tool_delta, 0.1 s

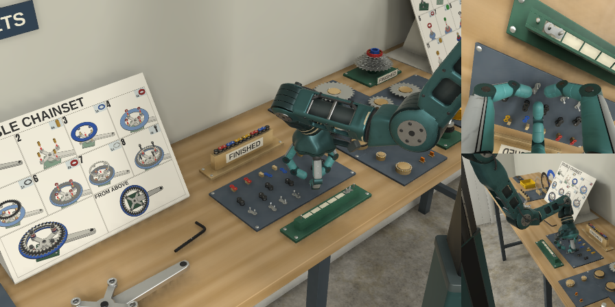R 163 828 1101, 0 100 0, -83 0 -55, 23, tips 0 -20 136, 17 10 137, -17 10 137. Base. Camera 843, -2 56 83, 100 3 0

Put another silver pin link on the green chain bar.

R500500502500500500499t500500500i499500500m501500500 B500500500
